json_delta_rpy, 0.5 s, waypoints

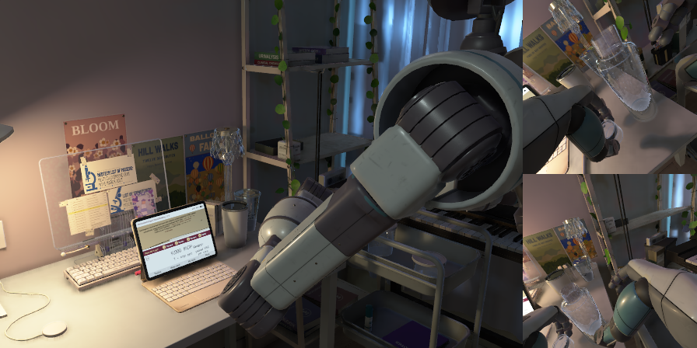R 623 -281 879, 42 60 -69, 82 -57 1, 91, tips 22 3 153, 30 114 155, 6 115 154. L 654 -117 781, -1 0 -100, -98 18 1, 34, tips 21 -29 153, 30 -85 154, 6 -82 154. Camera -278 913 1459, 69 -67 -29, -70 -72 0

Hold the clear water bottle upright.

{"right": {"position": {"x": 10.1, "y": 21.5, "z": -12.4}, "grip": 0.67, "thumb": {"thumb_x": -1.0, "thumb_y": 4.1, "thumb_z": 0.0}, "index": {"index_x": 0.0, "index_y": -4.7, "index_z": 0.0}, "middle": {"middle_x": 0.0, "middle_y": -4.7, "middle_z": 0.0}}, "left": {"position": {"x": 0.8, "y": -1.1, "z": 63.1}, "grip": 0.16, "thumb": {"thumb_x": 1.4, "thumb_y": -18.0, "thumb_z": -3.9}, "index": {"index_x": -0.4, "index_y": 12.2, "index_z": -2.9}, "middle": {"middle_x": 0.4, "middle_y": 5.9, "middle_z": -1.7}}}
